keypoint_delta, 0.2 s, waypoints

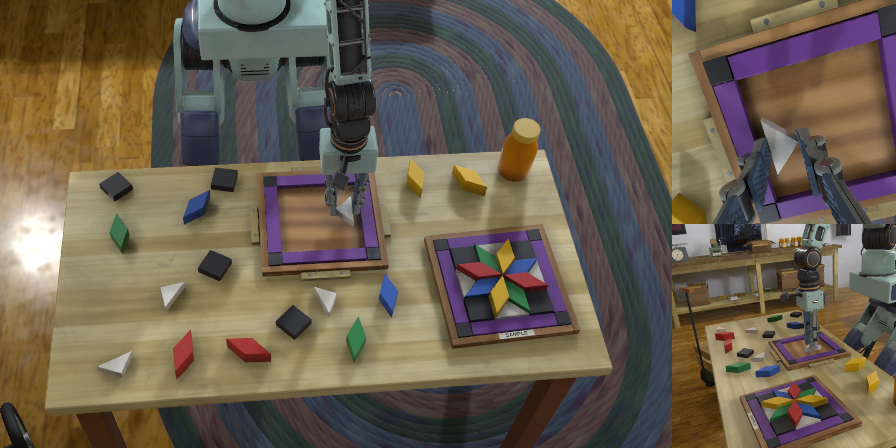R 73 1279 960, 1 100 0, -100 1 -9, 30. Base. Camera 1334, 4 81 58, 100 -4 0

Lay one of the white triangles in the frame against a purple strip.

R517499502493500501505500501 B500500500
